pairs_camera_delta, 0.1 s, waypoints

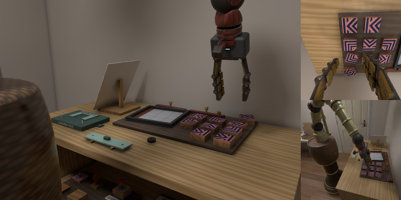R 246 -22 740, 21 84 50, -83 -12 55, 61. Base. Camera 319, -1 -97 -24

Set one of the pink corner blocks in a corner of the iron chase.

position x=+0 y=+20 z=+6 rotation rx=-0.3 ry=+0.2 rz=-0.2 | base forward=+1 left=+0 turn_left=+0.0
